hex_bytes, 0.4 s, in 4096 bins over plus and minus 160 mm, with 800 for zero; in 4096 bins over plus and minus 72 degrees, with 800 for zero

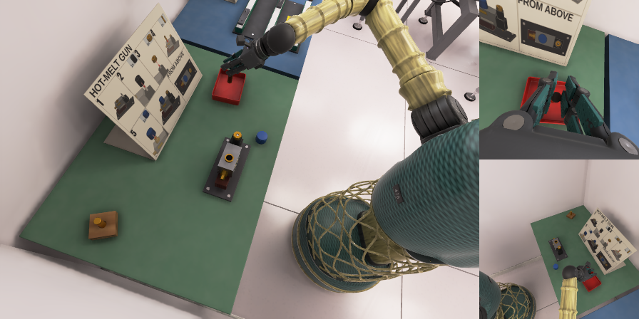R 47 707 746, -62 76 21, 32 0 95, 18. Camera 825, 10 88 46, 99 -12 0

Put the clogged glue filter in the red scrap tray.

6DB802950800800800FFF
